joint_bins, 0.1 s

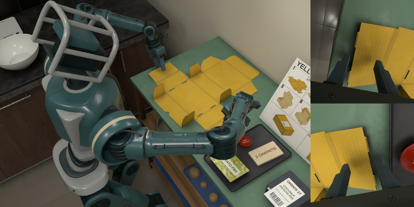R joints 94 40 -115 81 111 -61 28, 523 -205 29, -3 25 -97, 7 -97 -25, 46. L joints 95 56 -115 91 106 -60 32, 486 285 29, 2 -26 -97, 7 -96 26, 46. Torso joints 376. Base. Camera -128 -897 1243, 29 61 -74, 85 -52 -10

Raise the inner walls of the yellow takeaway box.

128 129 130 130 132 130 127 108 127 128 131 128 133 129 126 106 125 128 128 128
